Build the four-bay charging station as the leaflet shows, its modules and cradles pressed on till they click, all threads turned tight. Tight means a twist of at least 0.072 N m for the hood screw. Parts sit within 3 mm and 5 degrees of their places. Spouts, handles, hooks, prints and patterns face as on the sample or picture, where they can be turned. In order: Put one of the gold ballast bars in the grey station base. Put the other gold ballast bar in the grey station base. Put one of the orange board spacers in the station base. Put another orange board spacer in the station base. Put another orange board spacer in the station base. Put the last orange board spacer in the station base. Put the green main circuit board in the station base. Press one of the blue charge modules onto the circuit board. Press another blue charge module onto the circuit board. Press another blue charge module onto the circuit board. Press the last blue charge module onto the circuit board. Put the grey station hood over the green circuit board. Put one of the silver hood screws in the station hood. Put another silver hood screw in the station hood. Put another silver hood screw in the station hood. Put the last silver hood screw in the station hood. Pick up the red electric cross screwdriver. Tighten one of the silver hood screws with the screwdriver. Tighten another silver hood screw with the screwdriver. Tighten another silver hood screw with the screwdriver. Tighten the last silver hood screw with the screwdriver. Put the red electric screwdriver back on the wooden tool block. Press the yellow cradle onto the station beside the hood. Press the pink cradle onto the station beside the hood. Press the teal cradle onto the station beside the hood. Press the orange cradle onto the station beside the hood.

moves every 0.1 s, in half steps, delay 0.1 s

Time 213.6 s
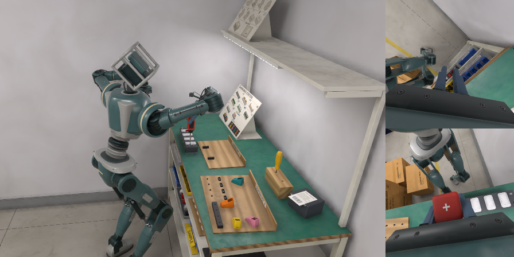C525 R501696692443581489482500598042e532639624 L422708781500600500578500562016e348662785

R498510500
R500510500502500498500
hold
R502512496
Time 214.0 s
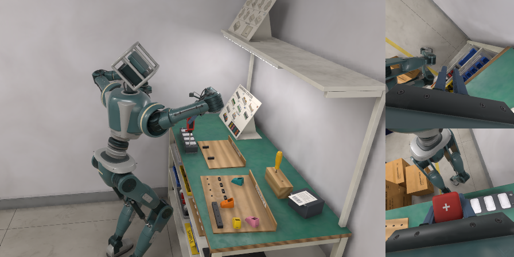C525 R500697692442581490481499598042e532639624 L422708782500600500578500562016e348662785

R500510498
hold
hold
R500512498
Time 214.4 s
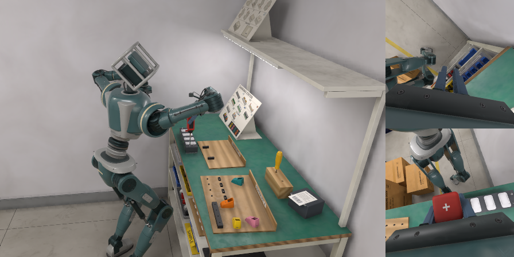C525 R500697692443581490481500598042e532639624 L422708781500600500578500562016e348662785

hold
hold
hold
R500508498
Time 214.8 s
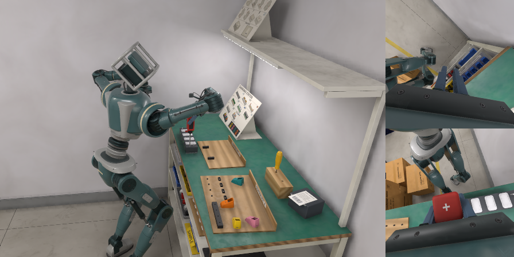C525 R500697692442581489481500598042e532639625 L422708781500600500578500562016e348662785

hold
hold
R502510500
hold
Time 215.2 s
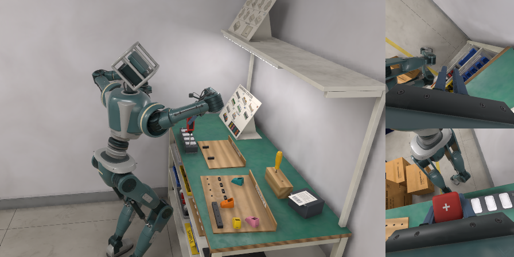C525 R500697692443581489481500598042e532639625 L422708781500600500578500562016e348662785

hold
R502510500500504500500
hold
hold
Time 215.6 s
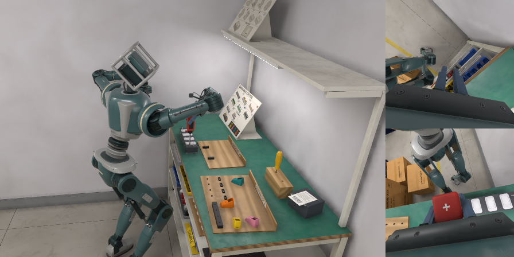C525 R500697692443581488480500598042e532639625 L422708782500600500578500562016e348662785

R500510498500504500500
hold
hold
R502502498500496500500
R502492498500490500500
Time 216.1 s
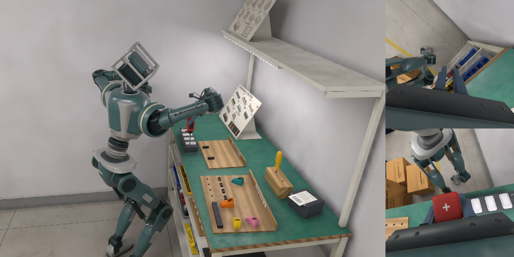C525 R500697692443581488480500598042e532639625 L422708781500600500578500562016e348662785

R500468500
R498444504500492498500
R497448520500470498500
R494468538500444500500
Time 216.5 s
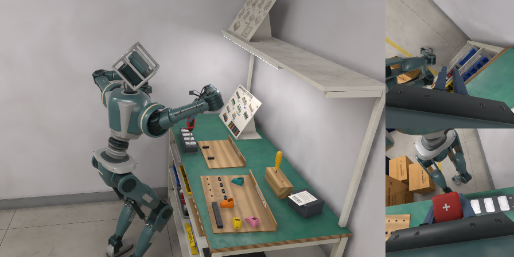C525 R500693692443581486476500597042e531637626 L422708782500600500578500562016e348662785

R494486546498432500500
R496494542500430500500e483496605
R498498536500430500500e478500595
R497500534500432500500e474502587
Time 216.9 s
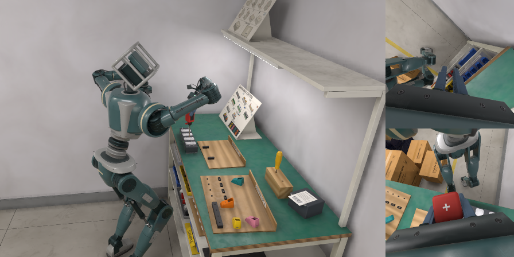C525 R500687700456581462435500576042e529635646 L422708782500600500578500562016e348662785

R499502534500432500500e465494580
R501502534500432500500e451474572
R501500534500430500500e439460565
R501500534502430500500e438464557
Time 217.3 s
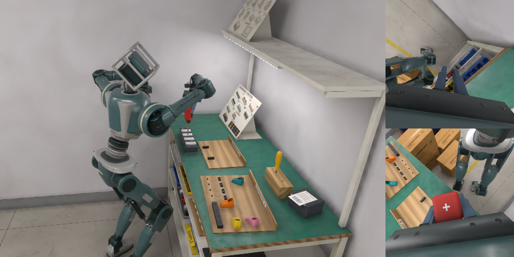C525 R500688707479581446407500536042e521633664 L422708782500600500578500562016e348662785

R504500536502430500500e440470547
R504502536500432500500e448478540
R504502536500432500500e449478532
R504502538500430502500e459482524
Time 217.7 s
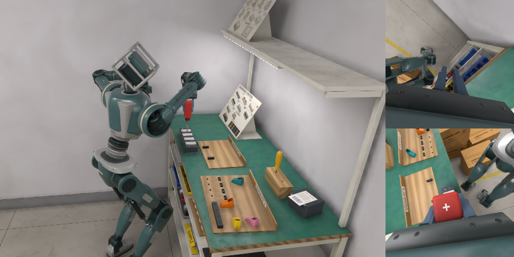C525 R500689714508582443401500486042e509627674 L422708781500600500578500562016e348662785

R502500538500430502500
R500500540500430500500
R500502542500430500500
R500502542500432500500
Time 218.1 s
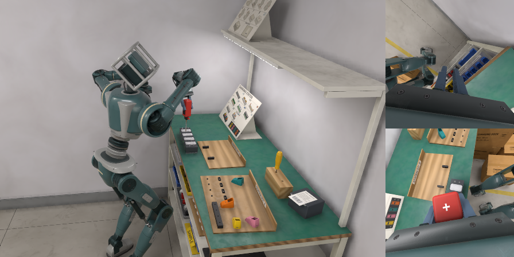C525 R501689722534582454420500440042e503625679 L422708782500600500578500562016e348662785

R498502544500432502500
R498500544500432502500e496492494
R496500546500430500500
R494500546500430500500
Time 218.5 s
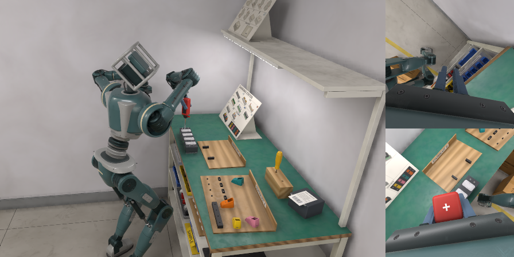C525 R501690732552582476459500409042e501624679 L422708782500600500578500562016e348662785

R494500548500432500500
R492502548500432502500
R490502550500432502500e530514489
R488504555500430500500
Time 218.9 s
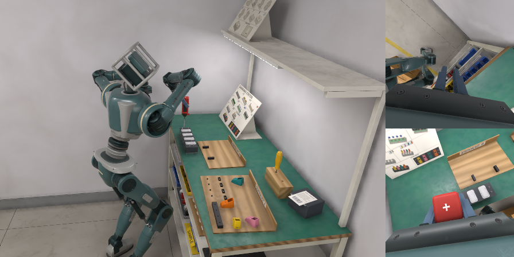C525 R499690742556582505508500400042e504624677 L422708782500600500578500562016e348662785

R486506557500432500500
R484508557500436500500
R488512545500452500500
R491516530500470500500
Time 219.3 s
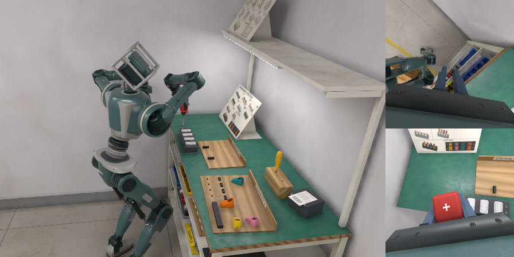C525 R497692752549583528550500413042e510628675 L422708782500600500578500562016e348662785

R495510514
R498502504500496500500
hold
hold
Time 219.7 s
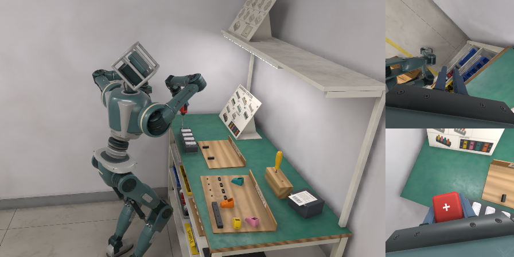C525 R495694758543582537565500424042e511631676 L422708782500600500578500562016e348662785

R500500498500502502500
R498500498500502504500
R498504498
R500508500
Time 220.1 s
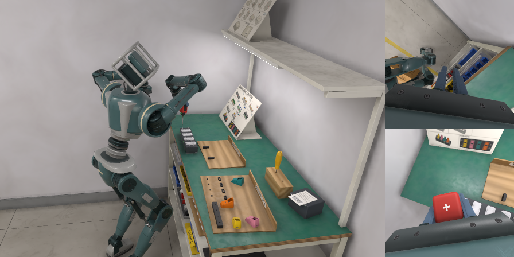C525 R495694758541583537565502424042e511631676 L422708782500600500578500562016e348662785

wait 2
R500498498
hold
R500500498
R500504500
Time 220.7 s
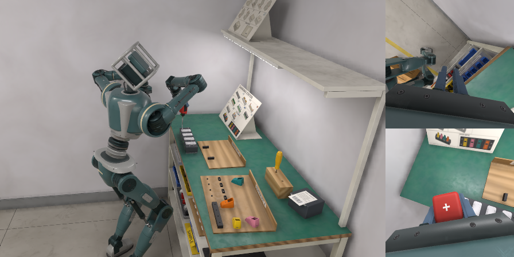C525 R495696757541583537565502424042e512632676 L422708782500600500578500562016e348662785

R498510500
R498512500
R498516498
R500518500
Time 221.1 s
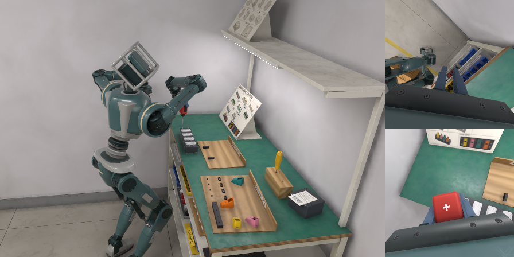C525 R495696758542583537565502424042e512632676 L422708781500600500578500562016e348662785

hold
R502516498
R500516496
hold
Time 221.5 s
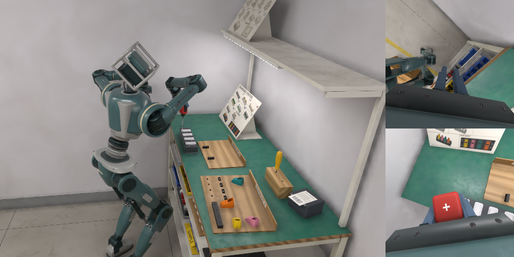C525 R496696758542582539565503424042e512632676 L422708781500600500578500562016e348662785

R496516498
hold
R500514502500500500500
R502514498
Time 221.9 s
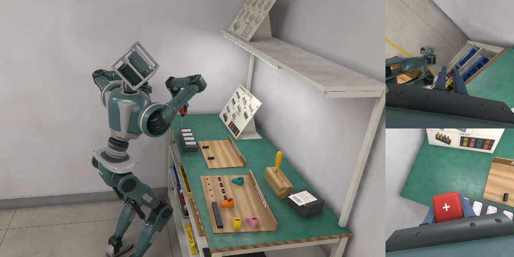C525 R495697758541583538565502424042e512632676 L422708781500600500578500562016e347662785

hold
hold
hold
hold
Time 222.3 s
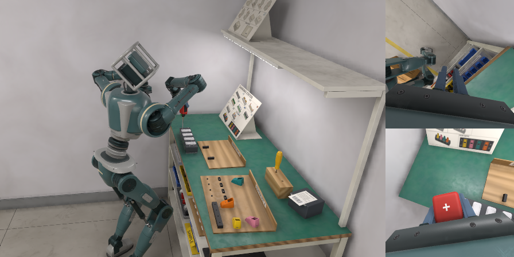C525 R495697757542583537565501424042e511632677 L422708781500600500578500562016e348662785

R502514498
R502516496496498500500
R498516496
hold
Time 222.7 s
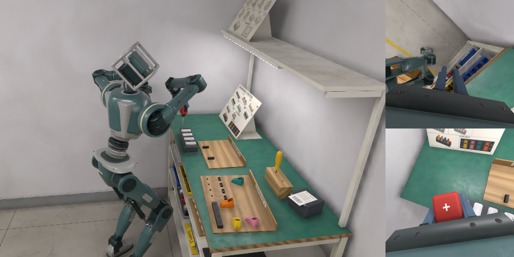C525 R496697758543582539565502424042e512632676 L422708781500600500578500562016e348662785

hold
hold
hold
R498516498
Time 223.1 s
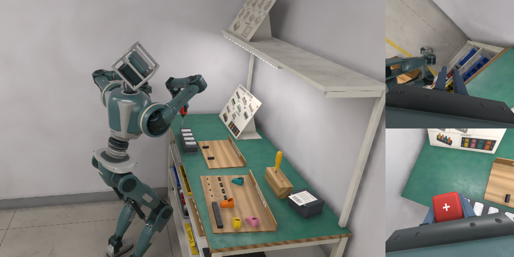C525 R496697758542582539565503424042e512632676 L422708781500600500578500562016e348662785

hold
hold
R502514500
hold
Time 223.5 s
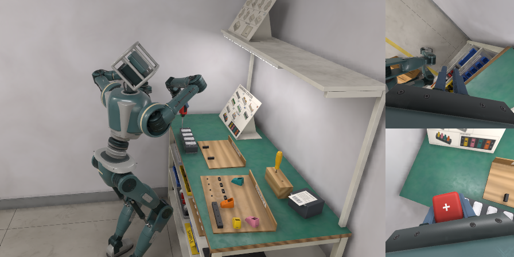C525 R495697758542583538566501424042e512632677 L422708781500600500578500562016e348662785

hold
R500512498
hold
R500514498
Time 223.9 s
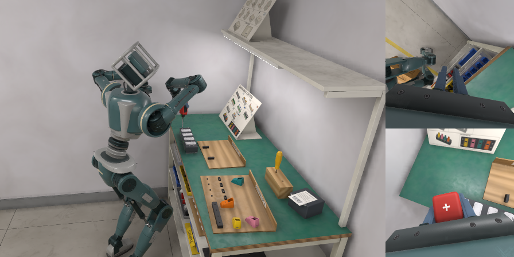C525 R496698758542582538566502425042e512632676 L422708781500600500578500562016e348662785

hold
R498514498
hold
hold
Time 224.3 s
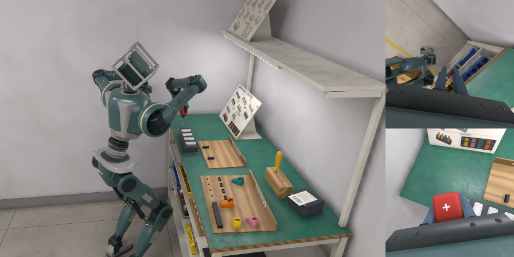C525 R496698758542582539566502425042e512633676 L422708781500600500578500562016e348662785

hold
hold
R500516498
hold
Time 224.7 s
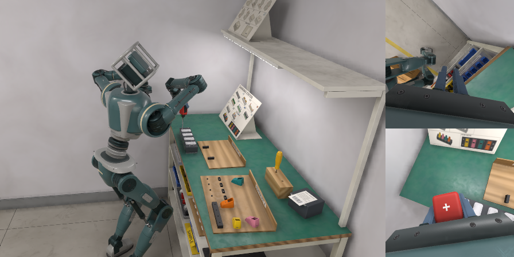C525 R495698758542582539567502425042e512632676 L422708781500600500578500562016e348662785

hold
hold
R500508500496496502500
R500498502498492502500
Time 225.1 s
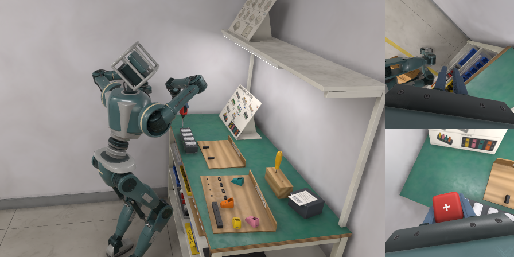C525 R495698758542582539567502426042e512632676 L422708781500600500578500562016e348662785

R500476502498492500500
R502456500498500500500
R518464499498524500500
R534488499498548500500
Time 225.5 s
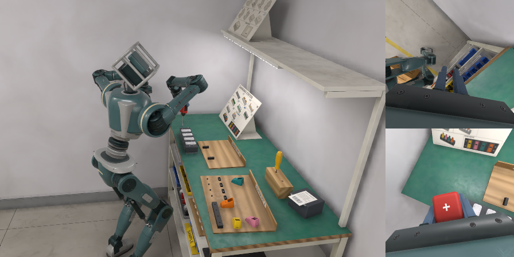C525 R496694758540583540569501428042e513631675 L422708782500600500578500562016e348662785

R538504498498560500500
R534506499500560500500
R530508497500554500500
R526508497498546500500
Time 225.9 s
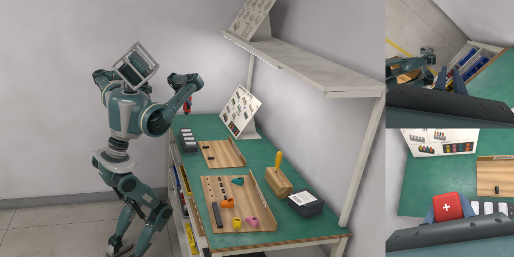C525 R503693758551583521537500407042e507632681 L422708782500600500578500562016e348662785

R516506497498526500500
R506502500500508500500
hold
hold
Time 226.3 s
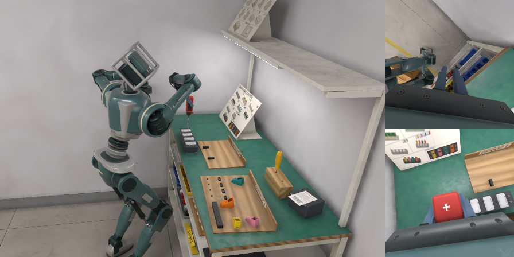C525 R507695758554584509517499401042e504634685 L422708782500600500578500562016e348662785

R498498500502498498500
R496498500504498496500
hold
hold
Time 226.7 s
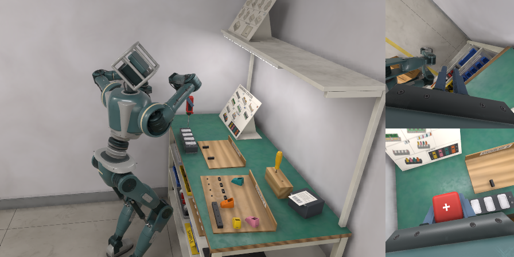C525 R507694758555583510518500402042e504634684 L422708782500600500578500562016e348662785

R500504500
R500508500
hold
hold
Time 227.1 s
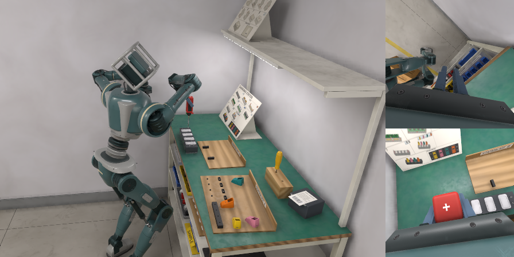C525 R507695758556583511518501402042e505634685 L422708782500600500578500562016e348662785

hold
R498502500
R498508500
R500512498
R500512498
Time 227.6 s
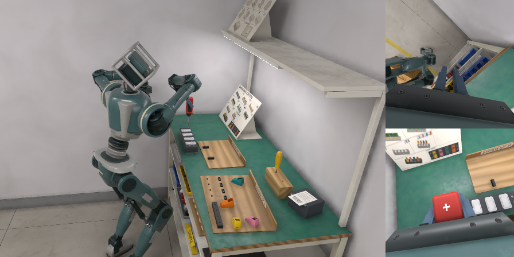C525 R506697758556582511518501402042e505634685 L422708782500600500578500562016e348662785

R498514500
hold
hold
R500514500
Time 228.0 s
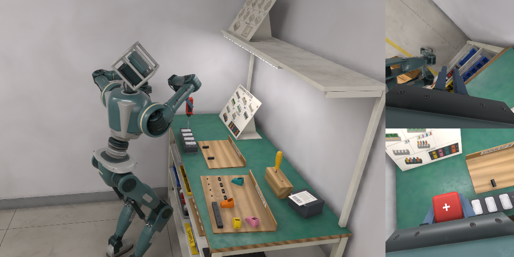C525 R506697757556582511518501402042e504634685 L422708781500600500578500562016e348662785

hold
hold
hold
hold
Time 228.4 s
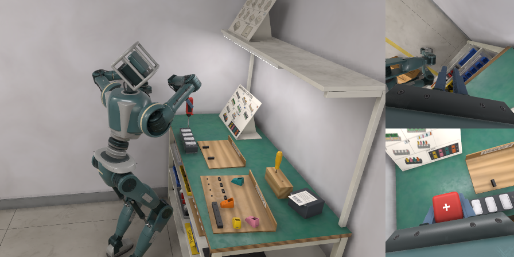C525 R506697757556582511518501402042e504635685 L422708781500600500578500562016e348662785

hold
hold
hold
R500514500498500502500
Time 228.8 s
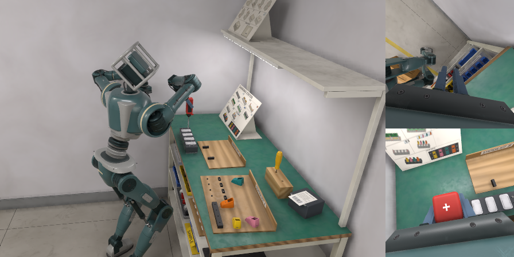C525 R506697757556582511518501402042e505635685 L422708781500600500578500562016e348662785

hold
hold
hold
hold
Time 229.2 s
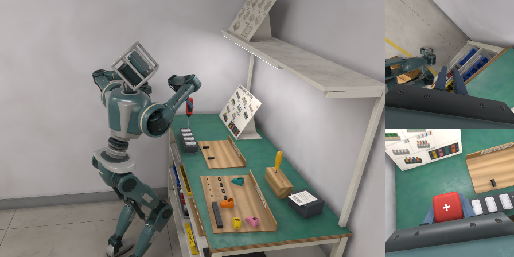C525 R506697758556582511518501402042e504635685 L422708781500600500578500562016e348662785

hold
R500514498
hold
R500514500
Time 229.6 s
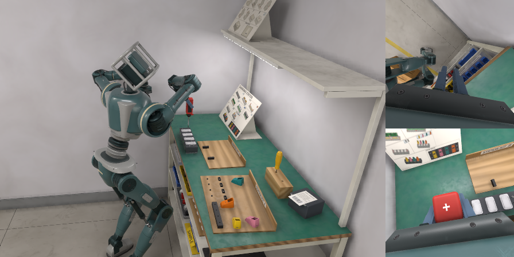C525 R506697757556582511518501402042e505635685 L422708781500600500578500562016e348662785

R500514500
hold
hold
hold
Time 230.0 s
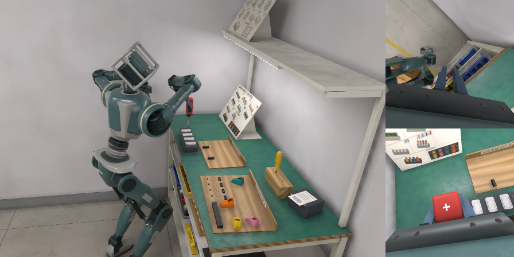C525 R506698758556582511518501402042e505635685 L422708781500600500578500562016e348662785

hold
R500514500
hold
hold
